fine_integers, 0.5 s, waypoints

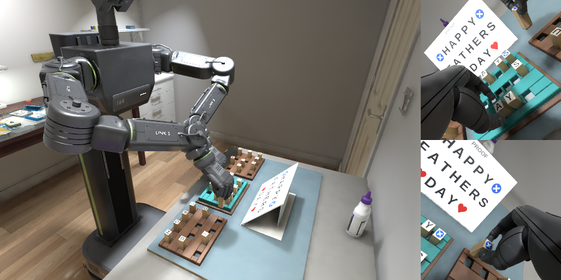R 562 -129 109, 0 0 -100, 100 0 0, 4, tips 13 27 104, 13 50 105, 6 38 53, -9 35 47, -18 35 43. L 476 1 69, 0 0 -100, -100 1 0, 15, tips 13 -20 104, 13 -58 105, 6 -38 54, -9 -36 48, -19 -34 44. Base. Camera 791 -657 588, -41 79 -45, 89 46 1
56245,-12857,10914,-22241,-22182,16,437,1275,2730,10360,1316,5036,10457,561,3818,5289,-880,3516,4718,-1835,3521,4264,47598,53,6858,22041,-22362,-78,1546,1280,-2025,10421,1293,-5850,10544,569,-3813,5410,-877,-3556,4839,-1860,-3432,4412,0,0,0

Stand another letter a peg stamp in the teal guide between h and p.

55854,-2416,11455,-22207,-22209,45,0,1362,3703,10037,1503,4097,10124,559,3819,5279,-809,3449,4799,-1774,3431,4328,51493,10697,8487,12603,-28654,-161,2297,1283,-1507,10413,1295,-6336,10539,470,-3697,6169,-874,-3407,5491,-1748,-3277,4938,40,-52,-7
